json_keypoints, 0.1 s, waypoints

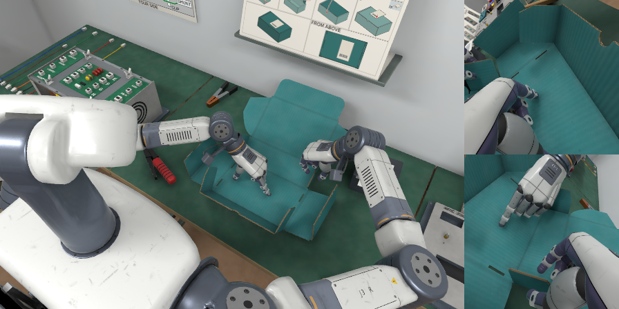R 594 -128 82, 7 -1 -100, 4 100 -1, 14, tips 15 26 125, 15 67 125, 6 44 74, -10 40 66, -22 39 60. L 506 30 12, 1 0 -100, -3 100 0, 72, tips 15 12 123, 15 -106 123, 6 -43 74, -10 -40 66, -22 -39 60. Base. Camera -25 -306 913, 51 39 -77, 55 -83 -5
{"right": {"points": [585.7, -126.5, 201.3, 593.1, -144.8, 81.7, 594.5, -110.7, 81.4], "thumb": [14.9, 26.2, 124.6], "index": [15.1, 66.9, 125.2], "middle": [6.1, 43.7, 74.2], "ring": [-9.8, 40.3, 66.0], "little": [-21.7, 39.5, 59.6]}, "left": {"points": [504.9, 29.2, 132.2, 504.2, 75.4, 12.3, 507.1, -16.1, 12.0], "thumb": [15.1, 11.8, 123.1], "index": [15.5, -106.4, 123.4], "middle": [6.4, -43.1, 74.3], "ring": [-10.0, -40.3, 65.9], "little": [-21.6, -38.5, 59.8]}, "base": [0.0, 0.0, 0.000]}

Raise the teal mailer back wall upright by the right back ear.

{"right": {"points": [588.3, -127.2, 200.0, 595.6, -144.8, 80.4, 597.0, -111.8, 80.2], "thumb": [14.9, 29.7, 124.6], "index": [14.9, 65.2, 125.2], "middle": [6.2, 43.7, 73.6], "ring": [-10.2, 40.4, 66.5], "little": [-21.6, 39.5, 59.7]}, "left": {"points": [504.6, 30.2, 120.2, 503.4, 68.1, -0.1, 506.3, -9.4, 0.5], "thumb": [14.1, 3.4, 124.9], "index": [15.4, -114.3, 119.4], "middle": [6.5, -43.7, 75.5], "ring": [-10.0, -40.4, 65.9], "little": [-22.0, -38.6, 60.3]}, "base": [-0.1, -0.7, 0.000]}
